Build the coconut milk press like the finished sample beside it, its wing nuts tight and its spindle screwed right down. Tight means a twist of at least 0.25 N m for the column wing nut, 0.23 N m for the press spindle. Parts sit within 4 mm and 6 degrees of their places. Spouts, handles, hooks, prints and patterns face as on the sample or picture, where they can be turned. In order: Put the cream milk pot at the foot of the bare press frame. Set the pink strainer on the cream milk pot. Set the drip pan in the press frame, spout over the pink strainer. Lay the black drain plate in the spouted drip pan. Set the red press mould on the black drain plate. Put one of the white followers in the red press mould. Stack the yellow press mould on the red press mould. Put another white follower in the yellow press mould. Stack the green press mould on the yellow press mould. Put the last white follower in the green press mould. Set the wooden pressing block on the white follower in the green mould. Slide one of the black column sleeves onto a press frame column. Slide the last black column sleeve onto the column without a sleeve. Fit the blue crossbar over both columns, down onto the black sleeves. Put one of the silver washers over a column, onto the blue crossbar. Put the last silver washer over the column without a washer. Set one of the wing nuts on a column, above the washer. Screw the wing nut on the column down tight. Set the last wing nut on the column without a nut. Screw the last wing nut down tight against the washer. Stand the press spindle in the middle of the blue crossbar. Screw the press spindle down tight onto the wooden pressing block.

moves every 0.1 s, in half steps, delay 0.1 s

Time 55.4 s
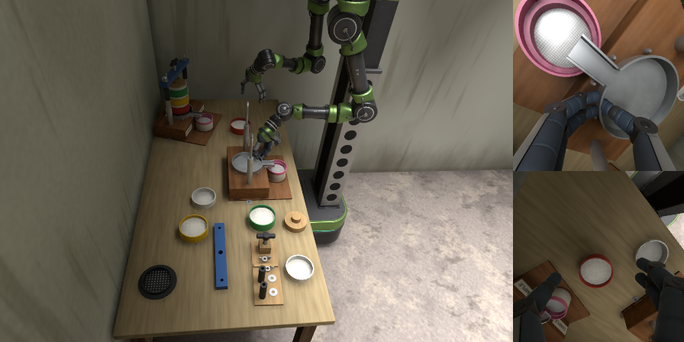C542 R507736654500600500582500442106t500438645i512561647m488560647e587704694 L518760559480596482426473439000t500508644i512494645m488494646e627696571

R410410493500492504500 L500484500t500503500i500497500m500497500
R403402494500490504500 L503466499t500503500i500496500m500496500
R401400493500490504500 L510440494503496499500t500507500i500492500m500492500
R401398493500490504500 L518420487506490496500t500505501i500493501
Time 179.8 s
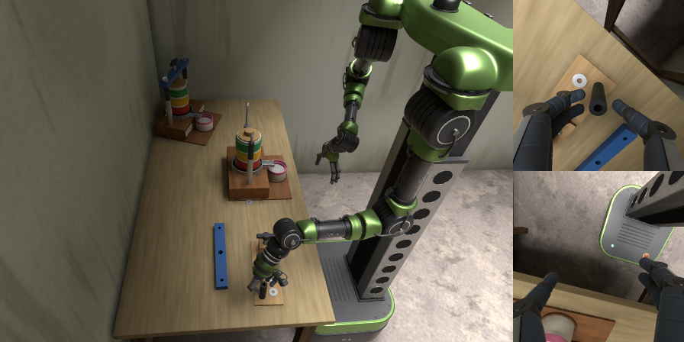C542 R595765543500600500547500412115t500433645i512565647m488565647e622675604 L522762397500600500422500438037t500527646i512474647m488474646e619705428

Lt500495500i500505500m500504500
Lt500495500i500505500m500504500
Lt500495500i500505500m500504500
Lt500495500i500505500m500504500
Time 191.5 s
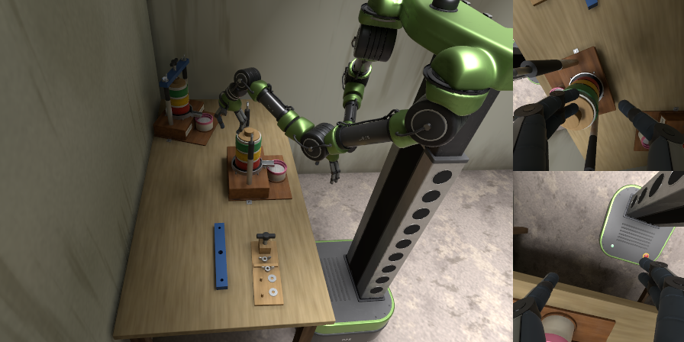C542 R595765543500600500547500412115t500433645i512565647m488565647e622675604 L486706533504600498406505533055t500537645i512465646m488464646e563672474

L475566372498476500500
L479566374500476500500
L483568373500478500500
L489572374500480502500
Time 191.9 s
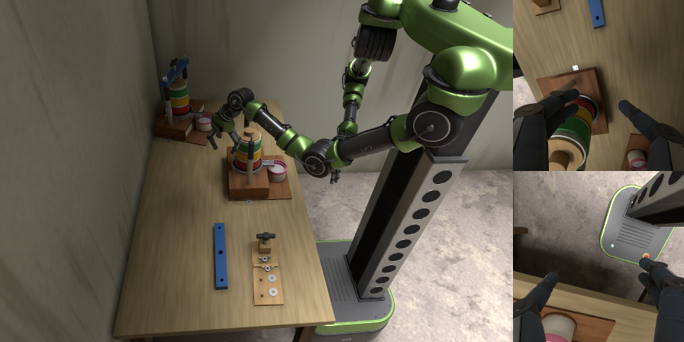C542 R595765543500600500547500412115t500433645i512565647m488565647e622675604 L481716513505600498402505519055t500537645i512465646m488464646e565680463

L494574375500482502500
L500576376501484504500
L502578378501484504500
L506578377499484504500
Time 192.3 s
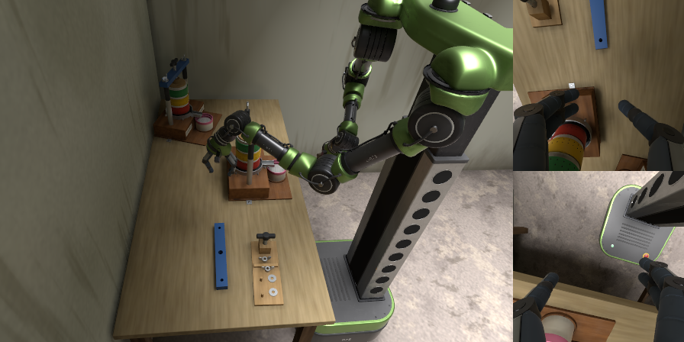C542 R595765543500600500547500412115t500433645i512565647m488565647e622675604 L479728493504600499400504509056t500537645i512465646m488464646e569688452

L509580379499486504500
L509580379501486504500
L511580378501488504500
L511580380501488504500
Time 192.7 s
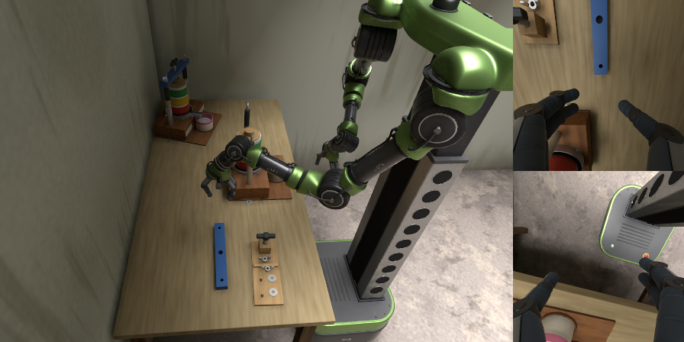C542 R595765543500600500547500412115t500433645i512565647m488565647e622675604 L480741474502600499400502500056t500537645i512465646m488464646e576694443

L513580380500488502500
L515582379500486502500
L515582379500488502500
L513572392500488502500
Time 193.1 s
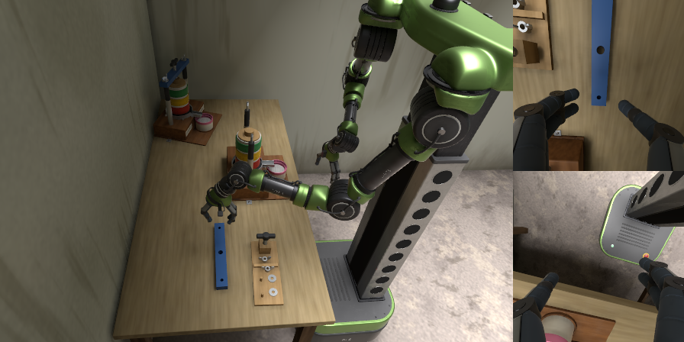C542 R595765543500600500547500412115t500433645i512565647m488565647e622675604 L481754455501600500400501493056t500537645i512465646m488464646e582698435

L513558412500492502500
L509540439500494502500
hold
hold
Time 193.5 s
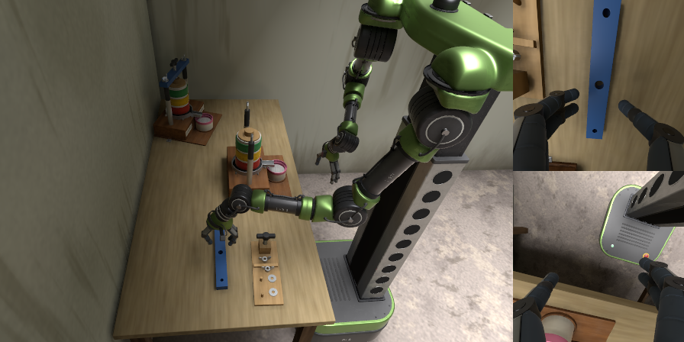C542 R595765543500600500547500412115t500433645i512565647m488565647e622675604 L483765440501600500401501488056t500537645i512465646m488464646e585699431

L501500496
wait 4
L500498500
L498500500
hold
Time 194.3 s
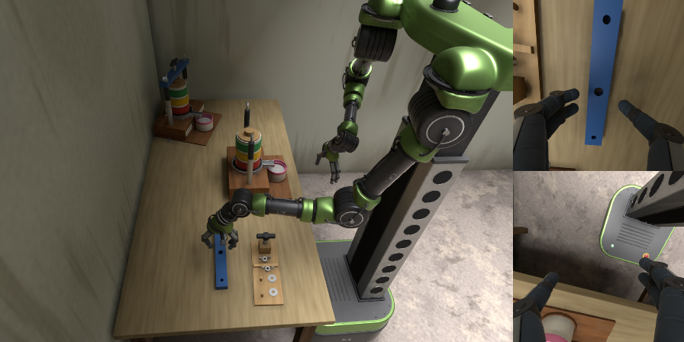C542 R595765543500600500547500412115t500433645i512565647m488565647e622675604 L483766438500600500401500488056t500537645i512465646m488464646e586700430

hold
L502498500
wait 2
L504518499
L506540497498500500500
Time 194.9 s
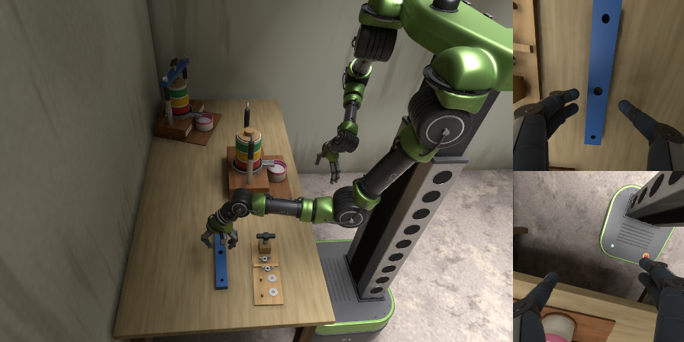C542 R595765543500600500547500412115t500433645i512565647m488565647e622675604 L483766438500600500401500488056t500537645i512465646m488464646e585699431

L506558497
L504562497
L502554500
L502540500
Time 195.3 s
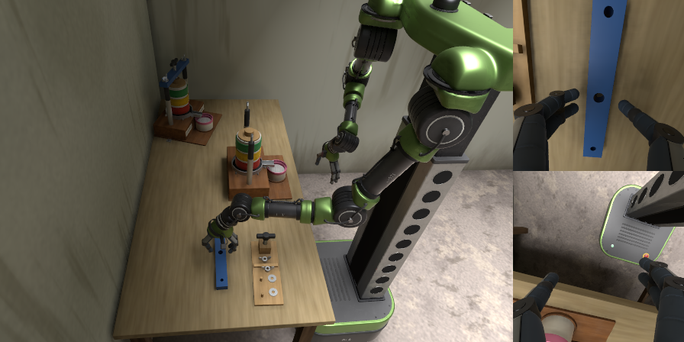C542 R595765543500600500547500412115t500433645i512565647m488565647e622675604 L483773438500600500401500488056t500537645i512465646m488464646e584699431

L502524500
hold
hold
hold
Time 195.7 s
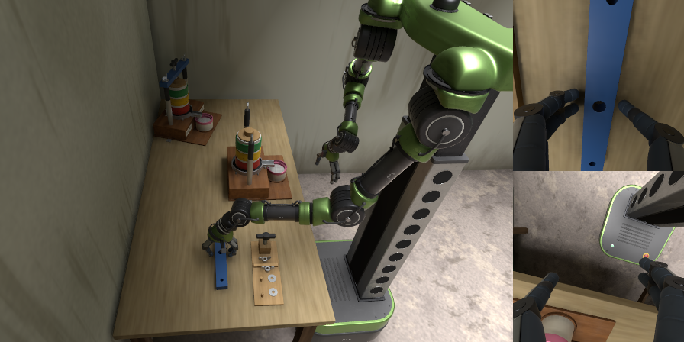C542 R595765543500600500547500412115t500433645i512565647m488565647e622675604 L483779438500600500401500488056t500537645i512465646m488464646e583699431

hold
Lt500495500i500504500m500505500
hold
Lt500495500i500504500m500505500
Lt500495500i500504500m500505500
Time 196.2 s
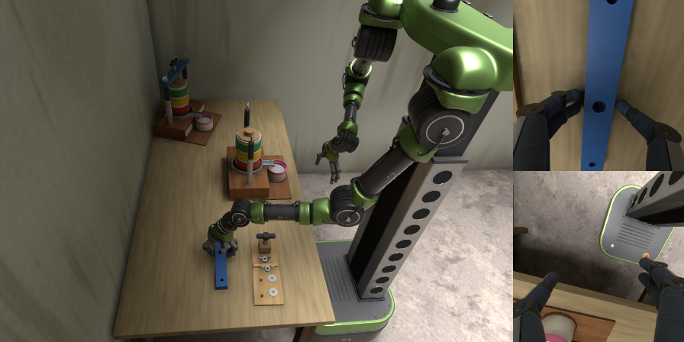C542 R595765543500600500547500412115t500433645i512565647m488565647e622675604 L483779438500600499401500488048t500533645i512468646m488468646e583699431

Lt500495500i500504500m500505500
Lt500495500i500504500m500505500
Lt500495500i500504500m500505500
Lt500501500i500504500m500505500
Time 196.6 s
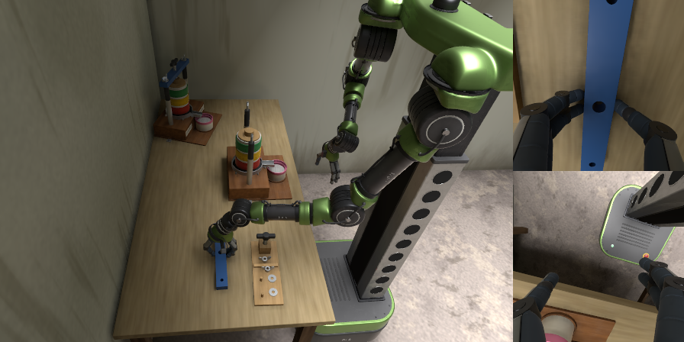C542 R595765543500600500547500412115t500433645i512565647m488565647e622675604 L483779438500600499401500488039t500529645i512472646m488473646e583699431

Li500504500m500499500
Li500500501m500499500
Lt500489497i500505499m500507498
Lt500479494i500513496m500516496
Lt500473490i500519493m500521493
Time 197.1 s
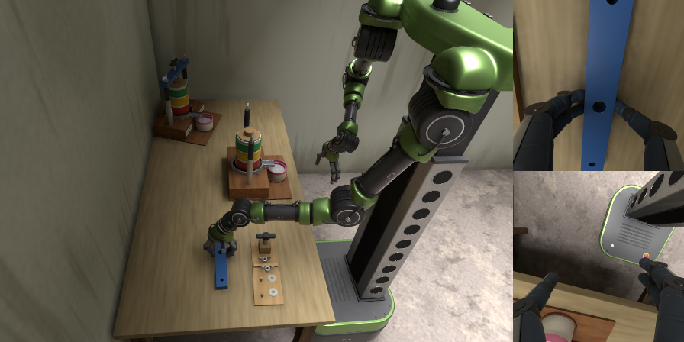C542 R595765543500600500547500412115t500433645i512565647m488565647e622675604 L483779438500600499401500488036t500528645i512475646m488475646e583699431

hold
Li500519494
Lm500521493
L504488499
L502470500
L500442512
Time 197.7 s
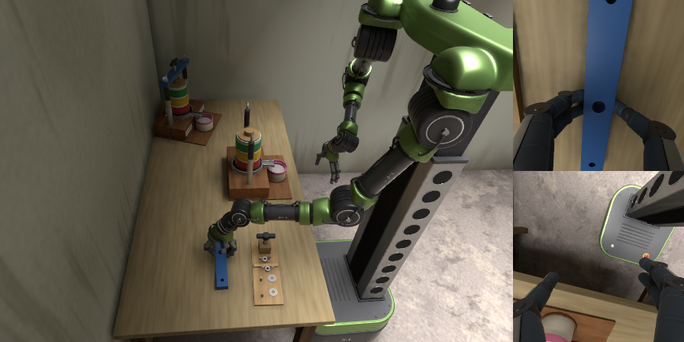C542 R595765543500600500547500412115t500433645i512565647m488565647e622675604 L483779438500600500401500488034t500526645i512475646m488475646e583699431

L498410535500502502500
L501394561
L502384581
L503386593
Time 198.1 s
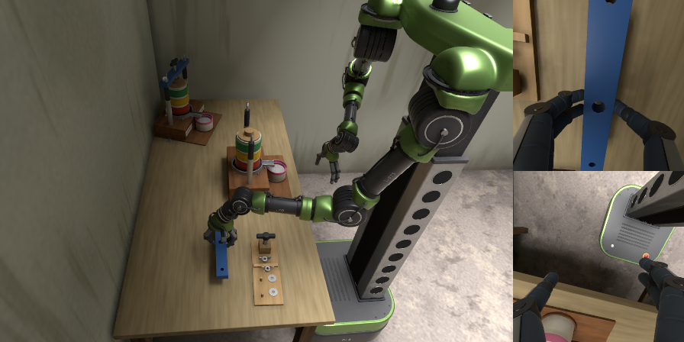C542 R595765543500600500547500412115t500433645i512565647m488565647e622675604 L483766444500600500401500488034t500526645i512475646m488475646e585699432

L502390599
L502396601
L502398603
L502396603502502500500
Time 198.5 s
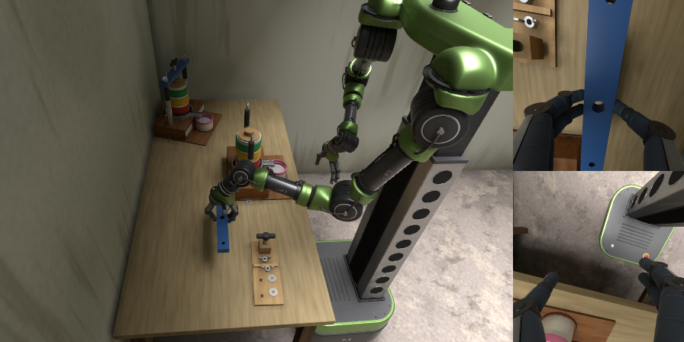C542 R595765543500600500547500412115t500433645i512565647m488565647e622675604 L483750460500600499401499488034t500526645i512475646m488475646e584699436

L504394601
L506392599
L507392596
L505390597
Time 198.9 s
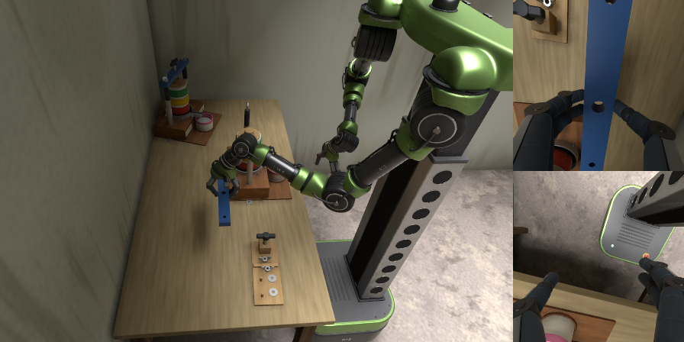C542 R595765543500600500547500412115t500433645i512565647m488565647e622675604 L483733476499600500401499489034t500526645i512475646m488475646e579696443

L505390595500502500500
L505390595
L505390595
L505392597
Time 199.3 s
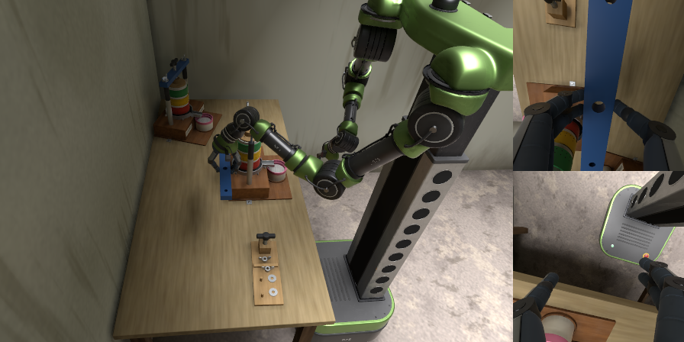C542 R595765543500600500547500412115t500433645i512565647m488565647e622675604 L484717492500600500400500490034t500526645i512475646m488475646e573691451

L508394600
L517400605
L529408606
L542418610
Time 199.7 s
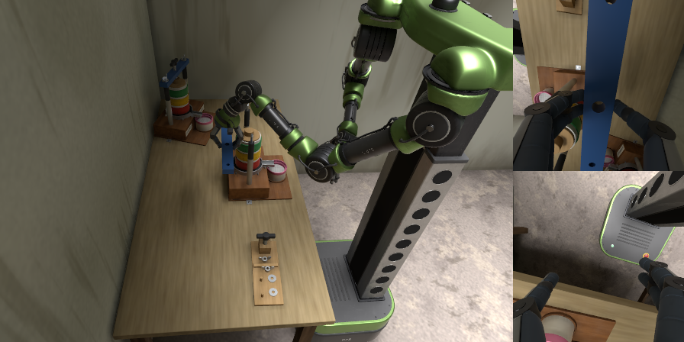C542 R595765543500600500547500412115t500433645i512565647m488565647e622675604 L485701508500600500400500490034t500526645i512475646m488475646e567682462

L552428610
L555440600502500500500
L549454581
L536468554
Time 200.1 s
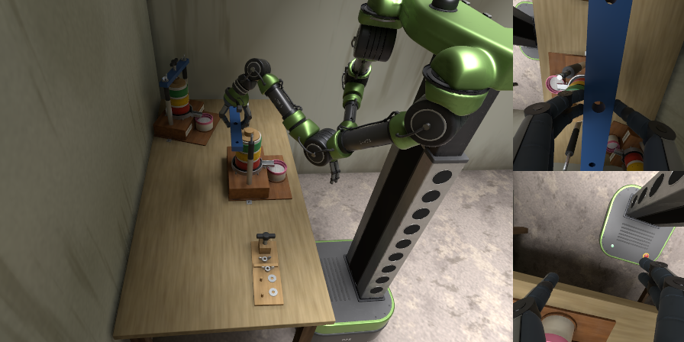C542 R595765543500600500547500412115t500433645i512565647m488565647e621675604 L492691525500600500400500490034t500526644i512475646m488475646e566675473

hold
L510488510
hold
hold
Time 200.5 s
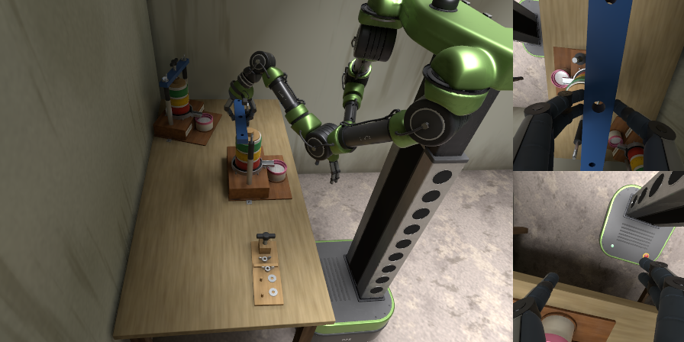C542 R595765543500600500547500412115t500433645i512565647m488565647e622675604 L495688531500600500400500490034t500526644i512475646m488475646e567673477

hold
hold
L504494497
L506494497
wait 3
L510496512
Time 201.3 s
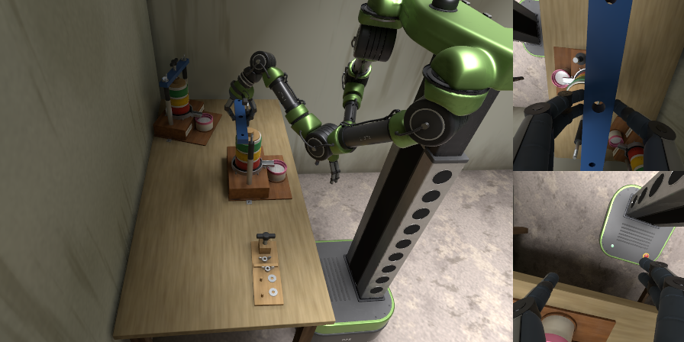C542 R595765543500600500547500412115t500433645i512565647m488565647e622675604 L496688531500600500400500490034t500526644i512475646m488475646e567673477

L519498527500500498500
L528500544
L534500555
L537502558
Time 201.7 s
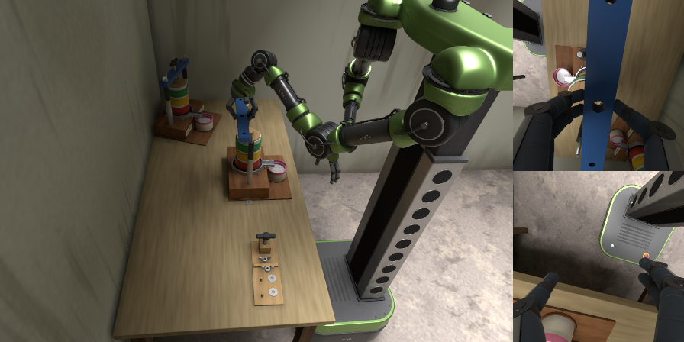C542 R595765543500600500547500412115t500433645i512565647m488565647e622675604 L498689534501600500400501490034t500526644i512475646m488475646e568672479

L537504560500500498500
L532510551
L526514540
L516514521
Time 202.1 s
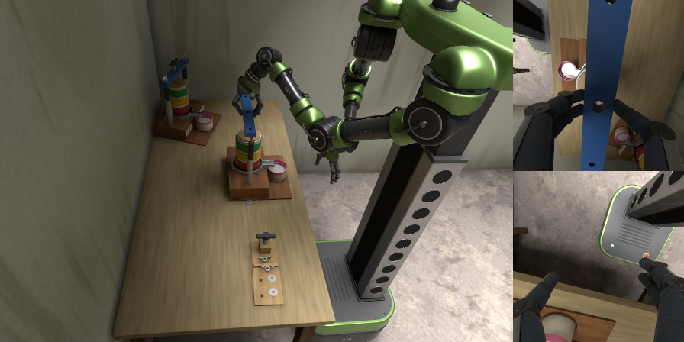C542 R595765543500600500547500412115t500433645i512565647m488565647e622675604 L503690544502600500401502490034t500526644i512475646m488475646e570669484

L510512510
L506512501
L504512499
hold
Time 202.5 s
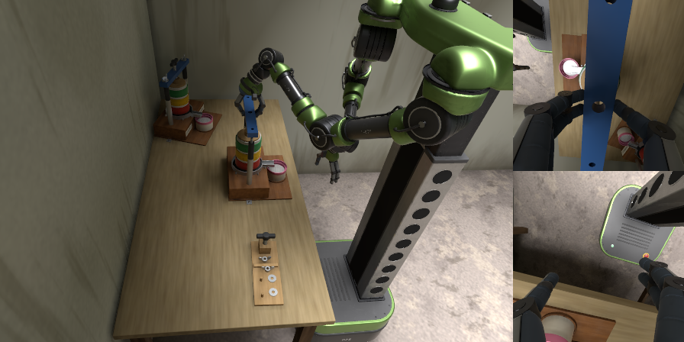C542 R595765543500600500547500412115t500433645i512565647m488565647e622675604 L505694547502600500401502490034t500526644i512475646m488475646e571669485

hold
hold
hold
L504506497
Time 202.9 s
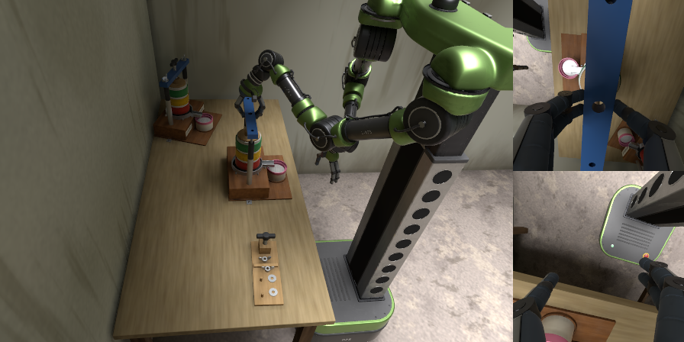C542 R595765543500600500547500412115t500433645i512565647m488565647e622675604 L505695547502600500401502490034t500526644i512475646m488475646e571670485

L504520497
L504534497
L504538497
L502532498
